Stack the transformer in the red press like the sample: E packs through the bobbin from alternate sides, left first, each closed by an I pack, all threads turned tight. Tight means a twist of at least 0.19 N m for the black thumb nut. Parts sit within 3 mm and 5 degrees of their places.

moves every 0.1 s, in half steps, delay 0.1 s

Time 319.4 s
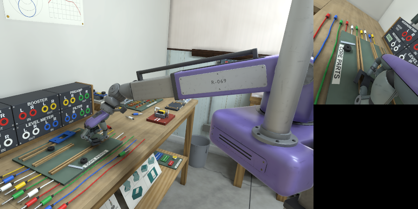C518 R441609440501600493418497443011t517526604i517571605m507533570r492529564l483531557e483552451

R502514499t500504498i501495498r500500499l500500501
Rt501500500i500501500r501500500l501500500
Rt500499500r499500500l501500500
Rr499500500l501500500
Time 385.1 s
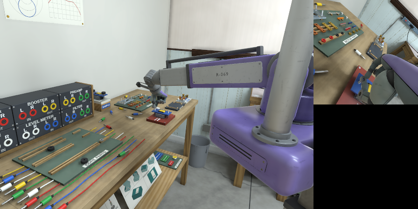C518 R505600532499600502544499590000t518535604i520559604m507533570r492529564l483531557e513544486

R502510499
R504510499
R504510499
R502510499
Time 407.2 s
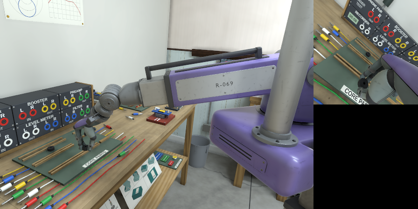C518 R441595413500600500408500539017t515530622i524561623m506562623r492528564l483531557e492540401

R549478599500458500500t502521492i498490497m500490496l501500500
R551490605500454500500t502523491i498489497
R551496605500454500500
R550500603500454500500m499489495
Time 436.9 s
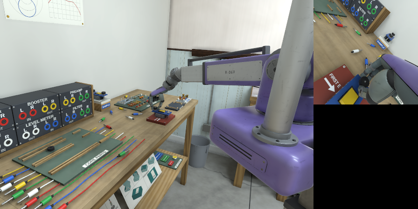C518 R503599533501600499404501527017t515533621i524565622m506565622r492528567l483531558e542543508

R499498498503610501500t502514495r500501498l501501499
R499498498502604499500
R499498498502604499500
R499498498504606499500r499500498
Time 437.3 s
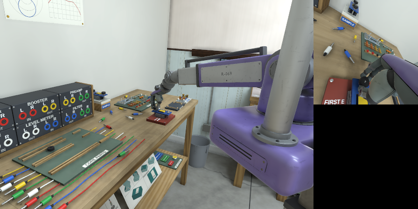C518 R503599533500600498448501586017t515533621i524565622m506565622r492528565l483531557e534543491

R500498500503610497500
R501498502501616497500
R501498502501620497500
R501498502501622497500
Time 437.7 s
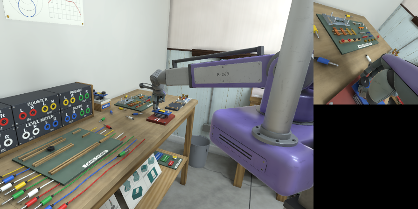C518 R503599533499600499520501598017t515533621i524565622m505565622r492528564l483531556e517543486

R501498502499622498500
R501498502499624498500
R503498501499622498500
R503498503497622497500
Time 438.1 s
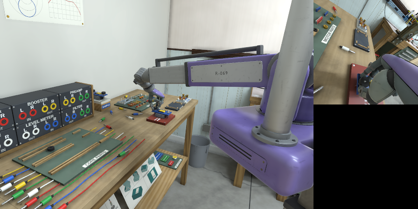C518 R502599533499600501586501551017t515533622i524565622m505565622r492528564l483531556e498544497

R503498503497612497500t501508497i499496499m500497499r500500499
R503498501497590499500t500501500i500499500m500499500r500500499l500500501
R504496499497552499500t501500500i500501500m500501500r499500500l499500500
R504492499497502499500t501500500r499500500l501500500
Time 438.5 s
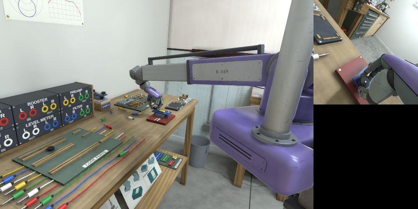C518 R502599534500600501598500480018t514532622i524565622m505565622r492528564l483531556e491544516

R502492499498456501500t501500500i500502500m500501500r500500499l501500500
R501494497500420500500t501500500i500502500m500502500r501500500
R503496497500400500500t501498499i500503500m500503500
R503498497500394500500t500498499i500501500
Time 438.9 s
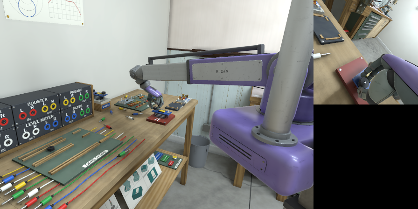C518 R503599534500600500600500499022t515530622i524567622m505567623r492528564l483531556e492544511

R503498497500392500500t500498499m500501500
R503498497503392501500i500498500
R503498497503392501500t500502501i499501501m501498501r499503513l499501515
R503496497503392501500t500503501i499499501m501496501
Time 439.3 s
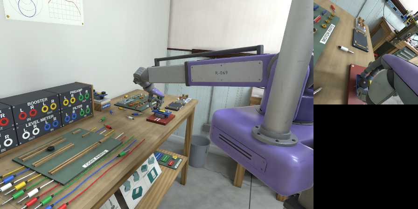C518 R503599533500600499575500566025t515528621i524568622m505569622r493528565l483531556e501543495

R503498497503402501500i500497500m501495500
R504500499501422502500t500505500i500493500m500494500
R504502501501448502500t500505500i500493499m500499499
R502502499501472502500t500502499i499498500m500498499
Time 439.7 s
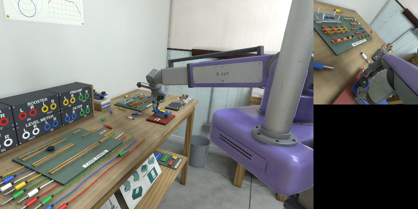C518 R503599533501600500520500598020t515530622i524566623m506564623r492531578l482532570e517543486

Rt500509497i499496499m500495498r500499498l501500499
Rt501515494i498493498m500492497r500499496l501499496
Rt501516494i499491498m500491497l502499496
R502500499500502500500r500499496l502499496
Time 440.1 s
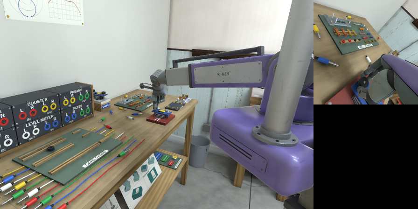C518 R503599533500600500507500600017t515532622i524565623m506564623r492531577l482531569e520543486

R502500499500518500500r500499496l502500496
R502500499500540500500r500499496l501499496
R500500500500570500500r500499496l501499496
R500500500500592500500r500499496l501500497
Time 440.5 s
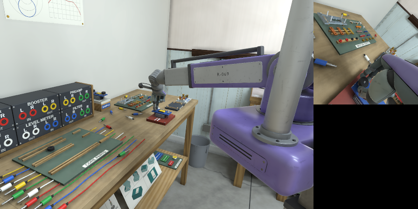C518 R503599533500600500519500598017t515532622i525565623m507564623r492530572l484530563e517543486

R500500500500606500500r500499496
R501500502500608500500t503515495r500499496l500501498
R501500502497608499500
R501500502497610499500i498492498r500500496l500501498
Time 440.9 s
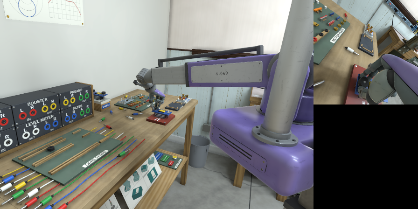C518 R503599533500600501575500566017t514532622i525564623m507564623r492528568l484530559e502544494

R501500502497608499500
R503500501500606500500t502513496i498494499m499493498
R503500501500590500500t501505499i500497500m500497499r500500501l500500501
R503500501497568499500t500499500i501500500m500501500
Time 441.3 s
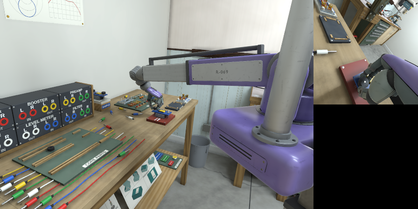C518 R503599533500600501600500499017t515532622i524565623m506564623r492528565l483531557e492544511

R503500501497540499500i500501500
Rt500499500i500501500m500501500
Ri500502500m500501500
Rt501498500i500505500m500503500
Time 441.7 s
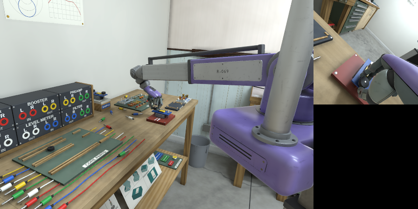C518 R503599533501600500595499468020t514530622i525566623m506565623r492528567l483531558e491545520

Rt501495500i500505500m500505500r500500503l500500502
Ri499503500r499502505l500499506
Ri499502499r499501506l500500505
Rt500499500m500503500r499502507l499501508
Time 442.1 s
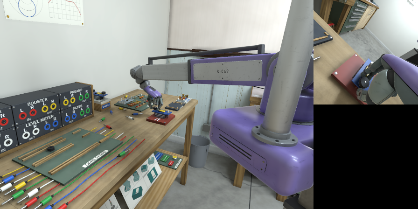C518 R503599534501600500595499468028t515526622i524569624m506568623r492529570l483531560e491545520

R504496499m500504500r500501504
R504480499r500501503
R501460497m500504501r500501502l500501502
R488456483501482502500m500501501l500501502
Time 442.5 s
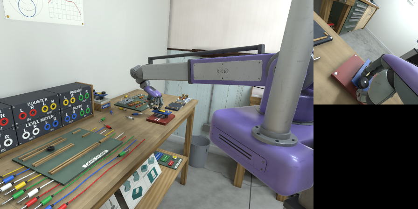C518 R503598534501600500595499468030t515525622i524570623m506571622r491531576l482531567e491544520

R470468464500460500500t500499500l500501503
R456482450500442500500m500499500
R450490444500436500500
R452496443501434502500
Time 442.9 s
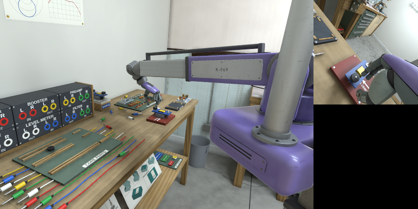C518 R497592528500600500599500490032t515524622i524571623m506572623r491532578l482532570e486538509

R451498441501434502500
R452498443500436500500
R450498444500436500500
R452498443500434500500
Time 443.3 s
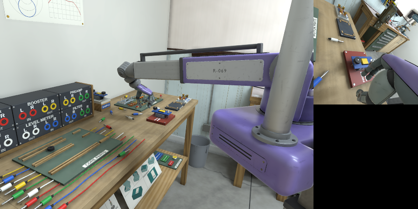C518 R487592517500600500594500534032t515524622i524571623m506571623r491532578l482532570e481538488

R452498443501434502500
R452498443501434502500
R452498443501434502500
R451498441501434502500
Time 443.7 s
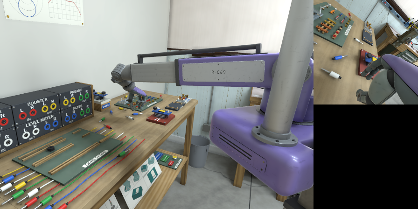C518 R476592507501600500570500572032t515524622i524571623m506571623r491532578l482532570e480537470

R452498443501436502500
R450498444501436502500
R450498444498436501500
R450498444498434501500
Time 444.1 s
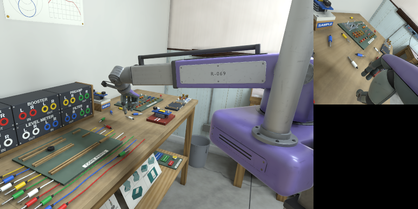C518 R466592496501600501532499595032t515524622i524571623m506571623r491532578l482532570e482537456

R452498445499434503500
R452498445499434503500
R452498443499436503500
R450498446499436503500
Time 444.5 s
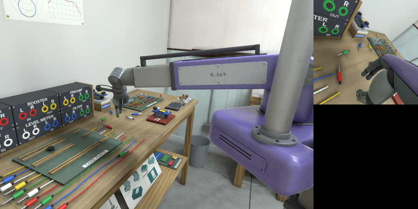C518 R455592485501600500486500599032t515524622i524571623m506571623r491532578l482532570e485537446

R450498446499434503500
R450498446499434503500
R450498444498434501500
R450498446498436501500
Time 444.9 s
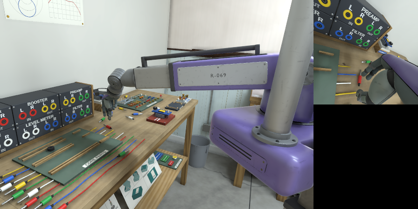C518 R445592474501600501445500583032t515524622i524571623m506571623r491532578l482532570e486537442

R450498446498436501500
R450498446499436503500
R448496444497434503500
R449496446496434501500
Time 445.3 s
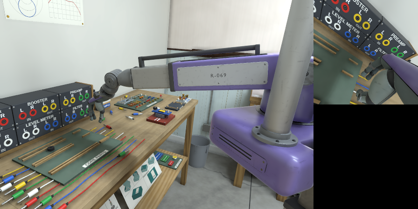C518 R435592463501600501414500551032t515524622i524571623m506571623r491532578l482532570e483537441

R450498446496434501500
R450498446498434501500
R450498446498434501500
R448496444496434501500
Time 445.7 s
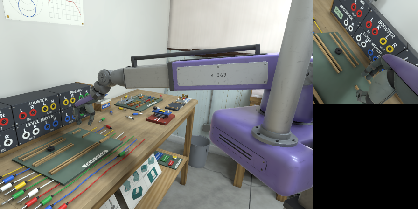C518 R424592452500600501400500509032t515524622i524571623m506571623r491532578l482532570e475537443

R450498444496434499500
R450498444497434499500
R450498444498434501500
R448500444496434501500
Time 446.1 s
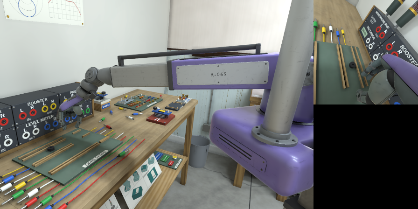C518 R414592442501600501407501464032t515524622i524571623m506571623r491532578l482532570e461537445

R449506446496434499500
R455524453497442499500
R464544460497452499500
R478552474498470501500
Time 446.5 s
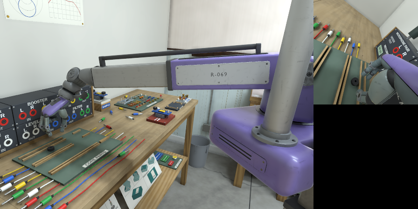C518 R403594431500600501430501428032t515524622i524571623m506571623r491532578l482532570e444540445

R489550487498484501500
R499532496
hold
hold
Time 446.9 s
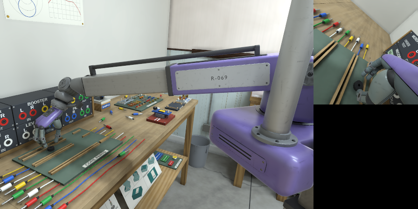C518 R400604428500600500442500419032t515524622i524571623m506571623r491532578l482532570e437548445

hold
hold
R502510499
R503520501
R503526501
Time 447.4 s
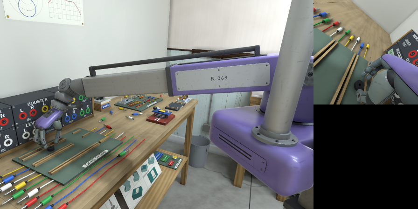C518 R400605428500600500442500419032t515524622i524571623m506571623r491532578l482532570e437549445

R503520501
R503512501
hold
hold
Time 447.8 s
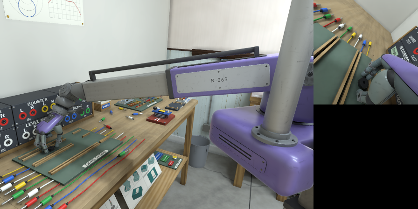C518 R400609428500600500442500419032t515524622i524571623m506571623r491532578l482532570e437553445

R502498499t500504500i500499500m500496500
Rt500505500i500497500m500494500
hold
Rt500505500i500497500m500494500
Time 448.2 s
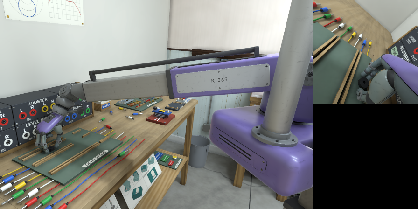C518 R400609428500600500442500419026t515527622i524569623m506567623r491532578l482532570e437553445

Rt500505500i500497500m500494500
Rt500505500i500497501m500494500
Rt500501499i500497500m500499499
Rt500500499i500495499m500500499
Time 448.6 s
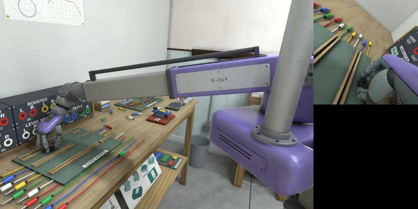C518 R400609428500600500442500419020t515529623i524566623m506563624r491532578l482532570e437553445

Ri500494499
Rt501507499i500498500m500495499
Rt502516495i499495499m499492497r500499496l501499497
Rt503523492i498492498m499489496l502499496
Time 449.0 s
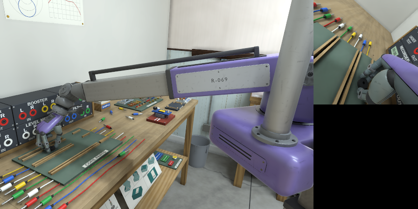C518 R400609428500600500442500419018t515529622i524564623m506562623r491532578l482532570e437553445

R502490499t502523491i498490497m499489495r500499496
R502474499t502521492i498489497r500499496l502500496
R502462499r500499496l501499496
R502460499r500499496l501499496
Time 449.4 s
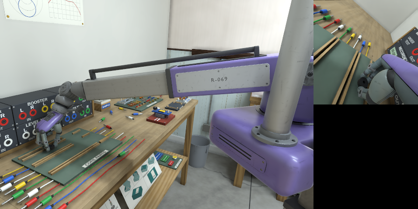C518 R400607428500600500442500419016t515531622i524564623m506561623r492530573l483531565e437552445

R500468500r500499496l501499496
Rr500499496l501500497
R503494501r500499496l501500497
Rr500499496
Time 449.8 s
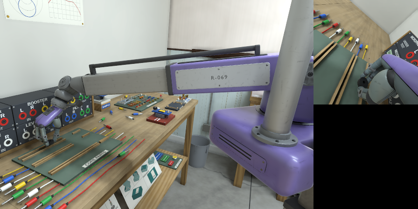C518 R400602428500600500442500419016t515531622i524564623m506561623r492529569l484530560e437547445

hold
R502494499r500500496l500501499
R507474502
R517454511
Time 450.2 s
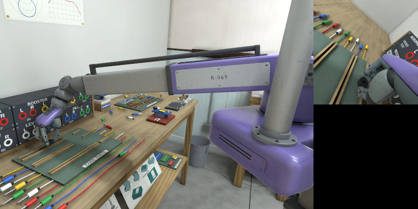C518 R400601428500600500442500419016t515531622i524564623m506561623r492528566l483531557e437547445

R539446532500496500500
R564454553500494500500
R585470569500492500500
R591484573500490500500
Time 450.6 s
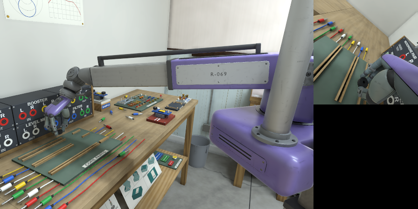C518 R409592435500600500444500417016t515531622i524564623m506561623r492528565l483531557e443539450

R593494575499490498500
R593498575499490498500
R593498575499490498500
R591498575502490499500
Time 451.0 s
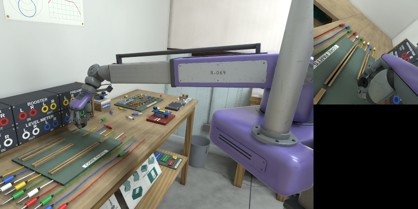C518 R427591449500600499449499414016t515531622i524564623m506561623r492528565l483531557e459538462

R592498577502490499500
R592500577501490497500
R594500577499490498500t501520492r500501498
R593500575499490498500
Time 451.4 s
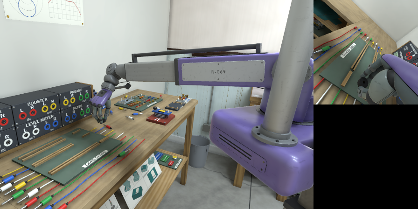C518 R446591464500600500455500411016t515531622i524564623m506561623r492528565l483531557e474537475

R594498577499490498500
R594498577501490497500
R594498577502490499500
R594500577502490499500
